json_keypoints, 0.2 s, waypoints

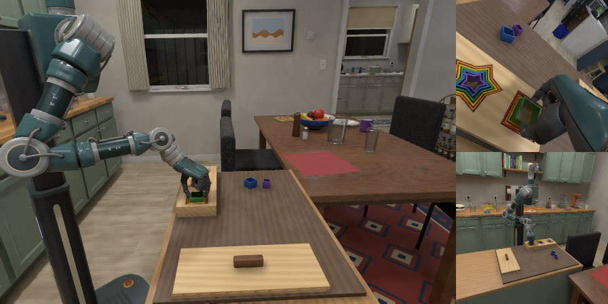R 254 -340 69, -1 -1 -100, 75 -66 0, 26, tips 15 18 124, 14 73 125, 7 45 62, -10 43 56, -22 42 51. Base. Camera -205 -971 492, 65 68 -34, 72 -70 -2
{"arm": {"points": [254.5, -339.4, 189.4, 236.5, -325.2, 69.4, 271.2, -355.4, 69.4], "thumb": [15.3, 18.2, 124.1], "index": [14.4, 73.0, 125.2], "middle": [6.6, 45.4, 62.4], "ring": [-10.0, 42.9, 55.8], "little": [-21.8, 41.9, 50.7]}, "base": [0.0, 0.0, 0.000]}

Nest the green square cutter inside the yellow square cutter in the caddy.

{"arm": {"points": [253.3, -339.8, 187.2, 241.2, -330.6, 67.2, 264.4, -350.8, 67.3], "thumb": [16.1, 29.9, 122.2], "index": [15.9, 61.3, 123.1], "middle": [6.6, 45.0, 62.6], "ring": [-10.4, 42.3, 56.0], "little": [-21.5, 41.9, 50.7]}, "base": [0.1, 0.0, 0.000]}
